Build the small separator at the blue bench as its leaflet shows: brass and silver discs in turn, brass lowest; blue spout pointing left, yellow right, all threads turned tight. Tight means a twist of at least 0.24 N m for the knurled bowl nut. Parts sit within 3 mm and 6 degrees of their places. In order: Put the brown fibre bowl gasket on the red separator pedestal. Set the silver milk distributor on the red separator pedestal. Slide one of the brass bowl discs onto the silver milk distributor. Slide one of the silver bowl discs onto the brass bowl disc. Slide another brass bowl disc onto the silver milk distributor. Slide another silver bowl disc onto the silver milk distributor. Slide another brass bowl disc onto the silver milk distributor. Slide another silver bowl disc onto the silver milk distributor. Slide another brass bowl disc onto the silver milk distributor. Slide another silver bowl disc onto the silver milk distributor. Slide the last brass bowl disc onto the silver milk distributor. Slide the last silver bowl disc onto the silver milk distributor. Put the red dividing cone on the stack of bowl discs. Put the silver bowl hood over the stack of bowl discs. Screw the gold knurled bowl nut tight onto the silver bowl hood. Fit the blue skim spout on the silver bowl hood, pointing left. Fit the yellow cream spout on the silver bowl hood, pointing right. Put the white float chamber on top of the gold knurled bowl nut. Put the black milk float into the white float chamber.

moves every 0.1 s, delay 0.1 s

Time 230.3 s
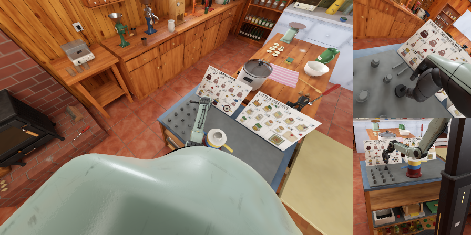C557 R558710410503600506541494591014t520533648i520581650m508552589r486548579e523651295

Rt500499500i500500501m500501501r500500501
Rt500502500i500498500m500501500r500501500
Rt499495501i499504501m500500502r500500502
R500502500
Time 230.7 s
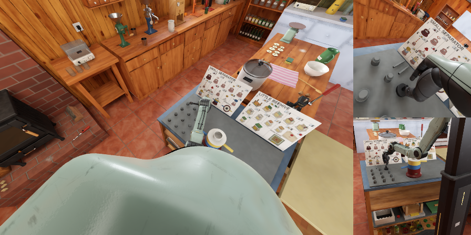C557 R558711410503600507541493591012t520534648i521578650m508553589r486549579e523651295

R501508500
R502515501
R502517501
R501515500
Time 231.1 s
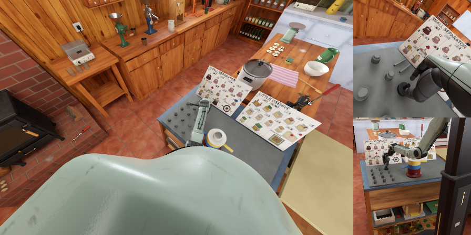C557 R559717410503600506541493591016t519531648i520580650m508552589r486548580e524650296

R501509500
hold
hold
hold
Rt500502500i500499500
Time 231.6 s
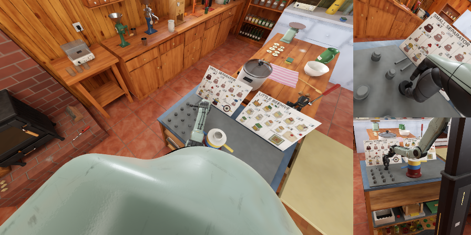C557 R559719410503600507542493591016t519531648i520580650m508552589r486548580e524650296

Rt500505500i500496500
hold
Rt500504500i501495500
Rt500504500i501495500
Ri501495500
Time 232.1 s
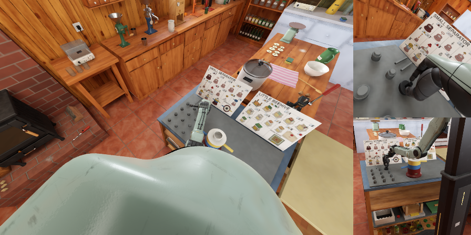C557 R559719410503600507542493591008t520536648i521576650m508552589r486548580e524650296

Rt500503500i500495500
Rt500504500i500495500
Ri500495500
Rt500499500i500499500
